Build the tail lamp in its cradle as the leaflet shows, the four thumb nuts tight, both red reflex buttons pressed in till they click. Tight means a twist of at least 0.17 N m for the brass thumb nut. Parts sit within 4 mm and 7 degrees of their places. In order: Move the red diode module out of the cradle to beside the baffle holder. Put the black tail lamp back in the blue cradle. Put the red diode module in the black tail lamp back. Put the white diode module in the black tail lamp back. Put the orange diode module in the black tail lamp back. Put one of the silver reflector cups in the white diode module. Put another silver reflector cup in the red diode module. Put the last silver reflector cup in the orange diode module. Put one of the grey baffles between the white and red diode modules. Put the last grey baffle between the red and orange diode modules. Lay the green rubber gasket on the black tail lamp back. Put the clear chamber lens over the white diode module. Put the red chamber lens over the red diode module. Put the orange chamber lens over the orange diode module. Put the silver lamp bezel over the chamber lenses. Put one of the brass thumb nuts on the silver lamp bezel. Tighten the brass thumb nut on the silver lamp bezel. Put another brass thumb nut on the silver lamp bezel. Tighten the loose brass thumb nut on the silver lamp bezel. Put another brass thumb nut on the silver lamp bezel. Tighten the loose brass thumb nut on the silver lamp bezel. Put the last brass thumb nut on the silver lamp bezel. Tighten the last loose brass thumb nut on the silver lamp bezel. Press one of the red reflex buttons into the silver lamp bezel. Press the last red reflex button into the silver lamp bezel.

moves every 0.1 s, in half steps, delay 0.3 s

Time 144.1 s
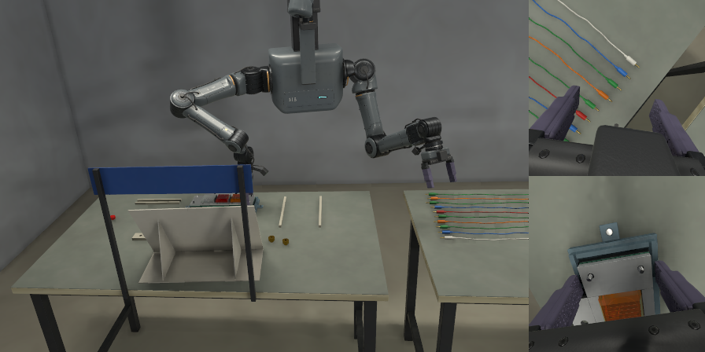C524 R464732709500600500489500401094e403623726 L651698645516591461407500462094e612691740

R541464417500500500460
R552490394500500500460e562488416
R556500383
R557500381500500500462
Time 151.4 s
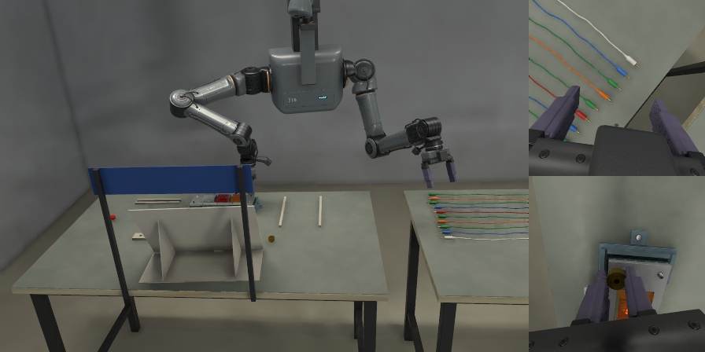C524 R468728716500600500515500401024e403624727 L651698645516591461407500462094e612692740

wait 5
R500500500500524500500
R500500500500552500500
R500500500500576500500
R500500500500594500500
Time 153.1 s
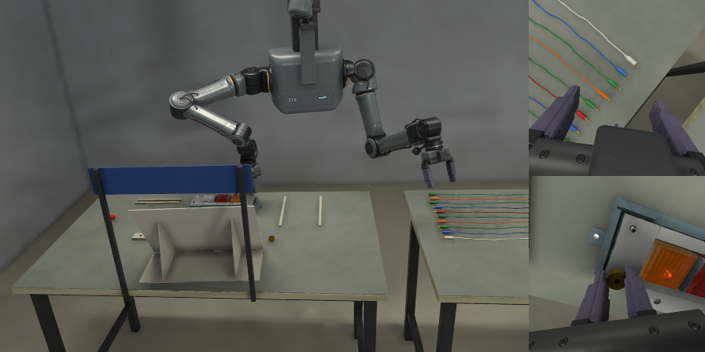C524 R468728717500600500402500481024e402626729 L651698645516591461407500462094e612692740

R500500500501602502500
R500500500500602500500
R500500500500602500500
R500500500501600502500
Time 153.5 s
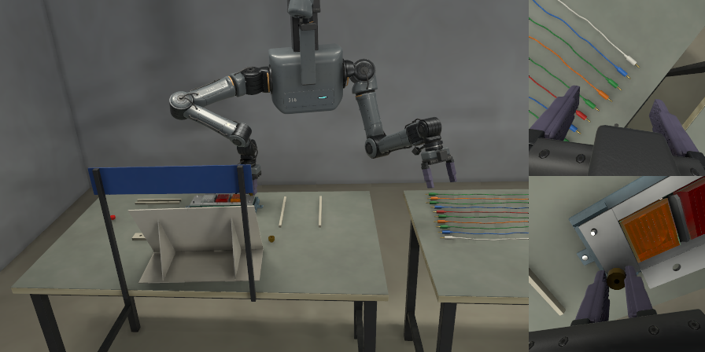C524 R468728717500600500417500556024e402627729 L651698645516591461407500462094e612692740

R500500500500600500500e500500500
R500500500502602499500
R500500500502602499500
R500500500500602500500
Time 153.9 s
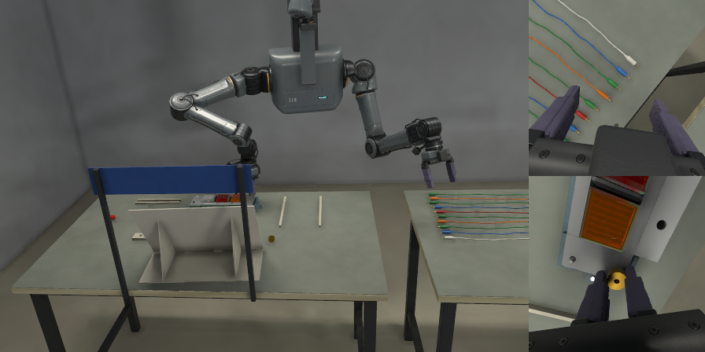C524 R468728716500600500480500598024e402628729 L651698645516591461407500462094e612692740

R498500501500602500500e499500503
R498500501502602499500
R500500500503602501500
R500500500501602502500
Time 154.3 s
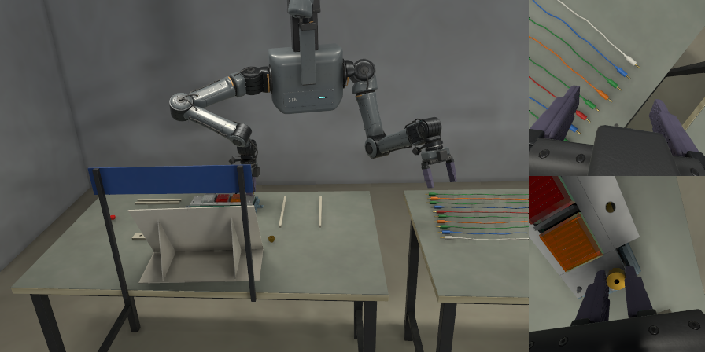C524 R468728716500600500555500583024e402628730 L651698645516591461407500462094e612692740

R500500500500600500500e502498499
R500500500500598500515
R500500500500574500507
R500500500500546500500
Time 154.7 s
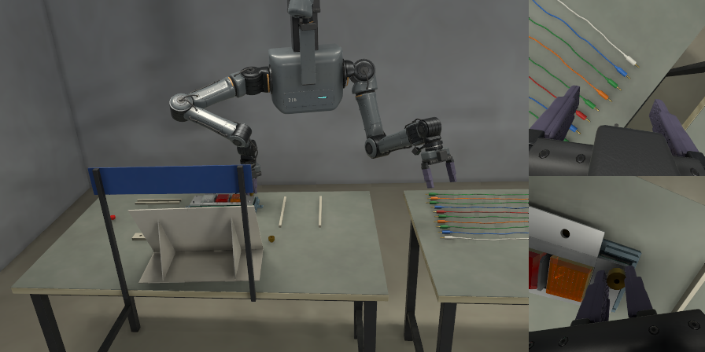C524 R468728716500600501598500520024e402629730 L651698645516591461407500462094e612692740

R500500500500520500500
R500500500500506500500
hold
hold
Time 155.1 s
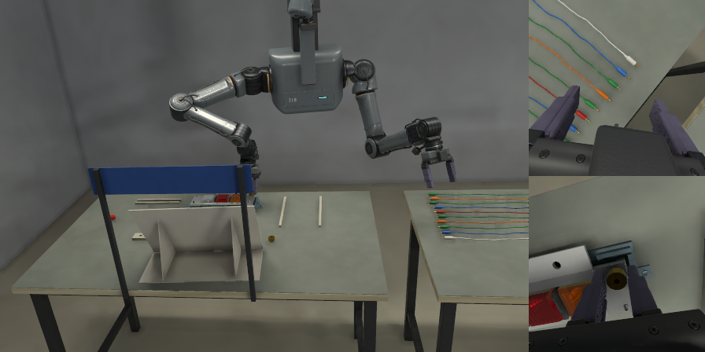C524 R468728716500600501598500481039e402629731 L651698645516591461407500462094e612692740

hold
hold
hold
R500500500500472500500
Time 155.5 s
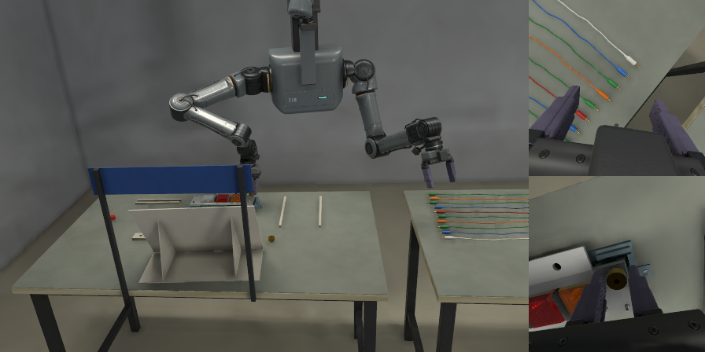C524 R468728716500600501598500480031e402629731 L651698645516591461407500462094e612692740

R500500500500442500500
R500500500500418500500
R500500500500402500500e501492493
R500500500500394500500
R500500500499392498500
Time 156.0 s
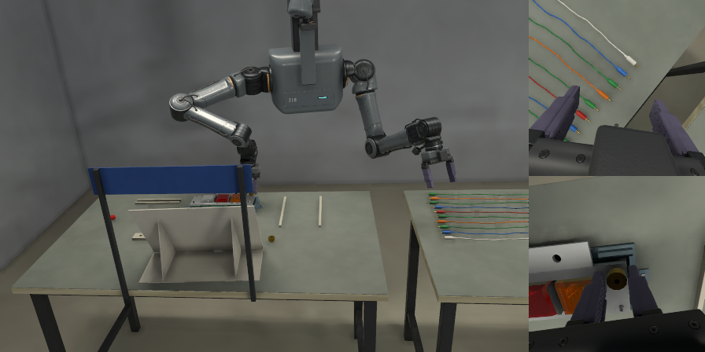C524 R468728716500600501599500510031e402629731 L651698645516591461407500462094e612692740

R500500500499394498500
R500500500500392500500
R502500499500392500500
R502500499500392500500e499494494
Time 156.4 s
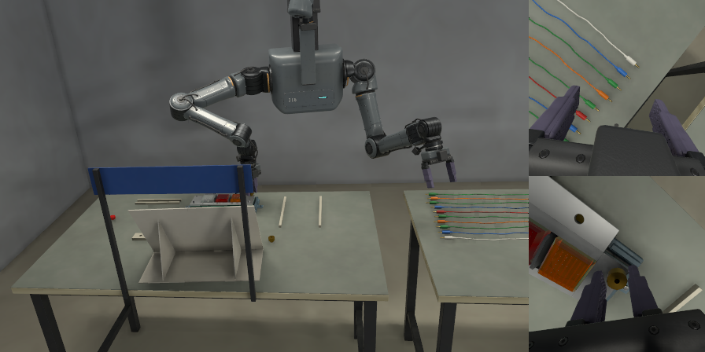C524 R467728717501600501561499579031e402628730 L651698645516591461407500462094e612692740

R500500500500392500500
R500500500499392498500
R498500501499394498500e500492500
R498500501498394501500
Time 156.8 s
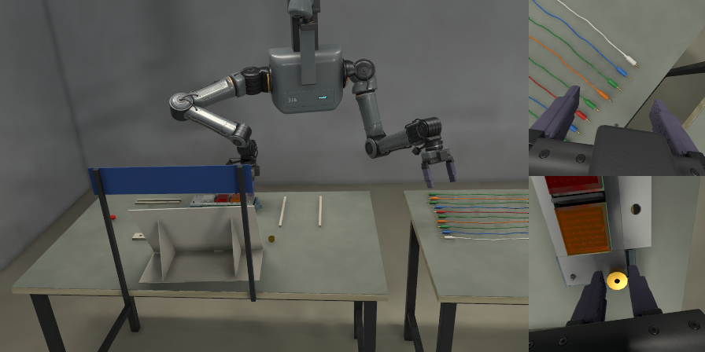C524 R468728716500600501483499599031e402628729 L651698645516591461407500462094e612692740

R500500500498392501500
R500500500500392500500
R500500500500392500500
R500500500500392500500e500494496
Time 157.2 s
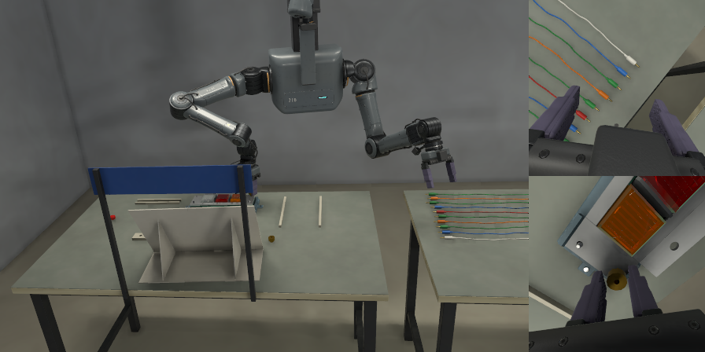C524 R468728716500600500416500554031e402627729 L651698645516591461407500462094e612692740

R500500500500392500500
R500500500500394500500
R500500500502392499500
R500500500502392499500e500494496
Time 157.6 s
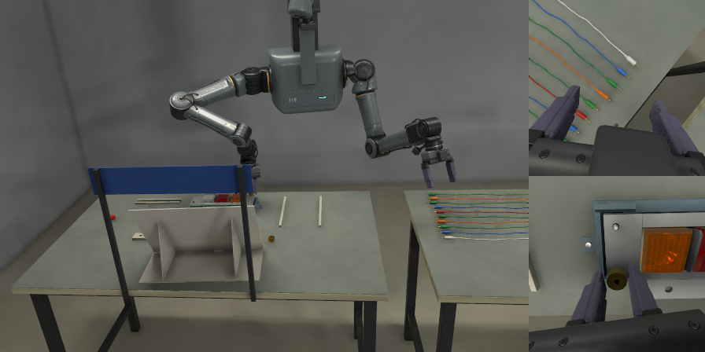C524 R468728716500600500403500474031e403626728 L651698645516591461407500462094e612692740

R502500499499392498500
R502500499499392498500
R498500501500394500500e501494497
R498500501500394500500
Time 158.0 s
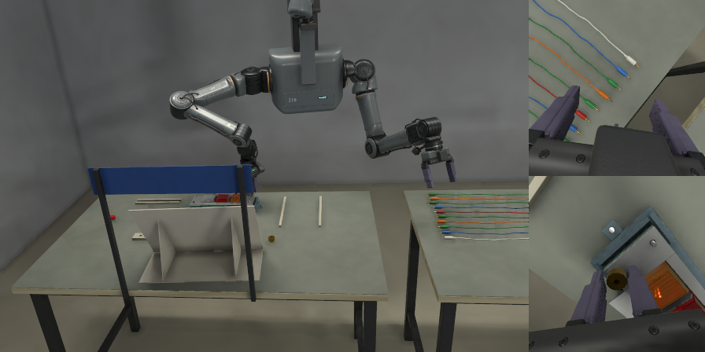C524 R468728716500600501453501411031e403625728 L651698645516591461407500462094e612692740

R500500500500392500500
R500500500500398500485
R500500500500422500500e500494496
R500500500500456500500
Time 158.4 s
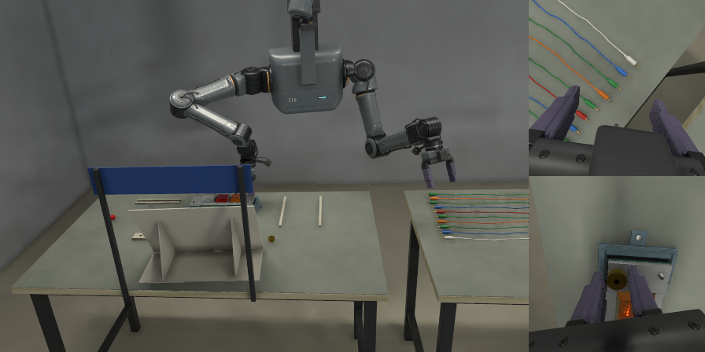C524 R468728716500600500533500406031e403625727 L651698645516591461407500462094e612692740

R500500500500504500500
R500498500500548500500
R500500500500580500500
R500500500500600500500e497502504
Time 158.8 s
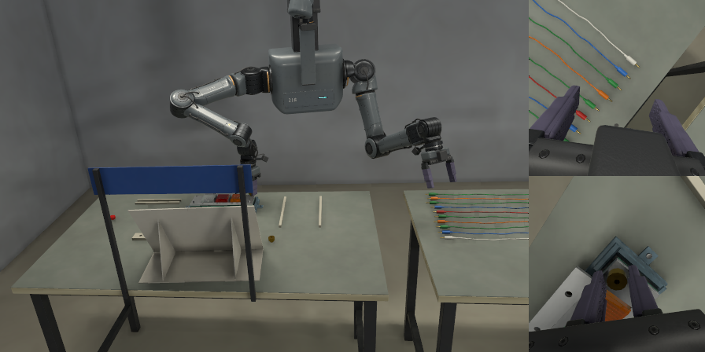C524 R468729716500600500573500431030e403624727 L651698645516591461407500462094e612692740

R500500500500606500492
R500500500500608500500
R500500500500608500500e501502502
R500500500500608500500
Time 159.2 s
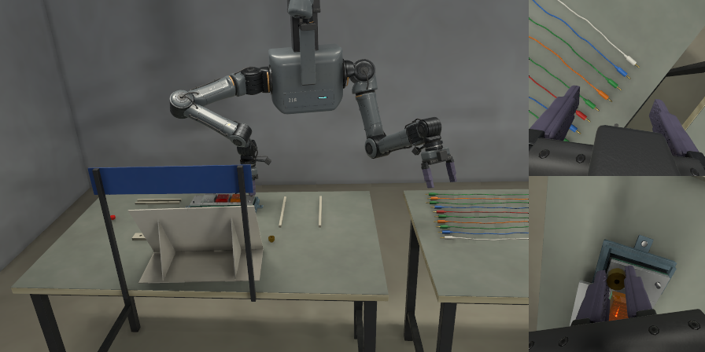C524 R468729717500600500517500401024e403625727 L651698645516591461407500462094e612692740

R500500500500608500500
R500500500500608500500
R500500500500608500500e502500499
R500500500500608500500
